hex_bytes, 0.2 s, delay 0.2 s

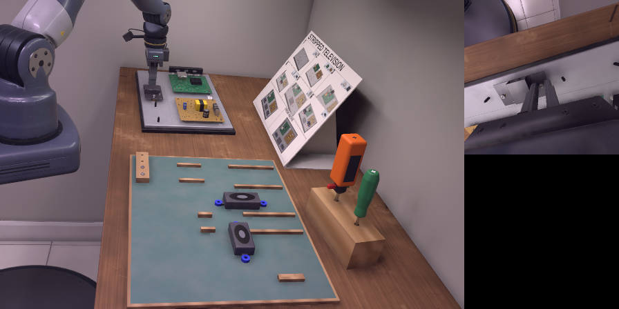R -175 588 1469, 0 100 0, -21 0 98, 16. Base. Camera 635, 7 48 87, 99 -14 0

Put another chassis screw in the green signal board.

812711697800800800D9D800800800
